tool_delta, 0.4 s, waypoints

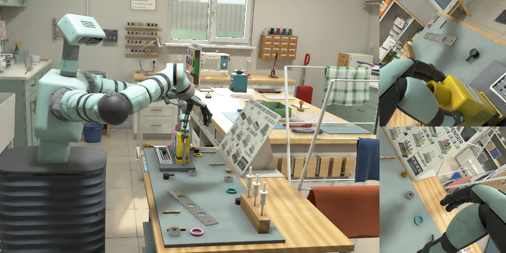R 38 357 1500, 0 100 0, 87 0 49, 74, tips 12 -4 105, 20 83 105, 5 82 105. L -6 477 1797, -1 100 1, -16 -1 99, 45, tips 13 -11 104, 20 -68 105, 5 -68 106. Base. Camera 631, 1 24 97, 100 -5 0

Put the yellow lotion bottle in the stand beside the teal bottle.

R500500500500500500499t500500500i500499500m500500500 L501503509502498501485t501481497i498511499m500510498 B500501500
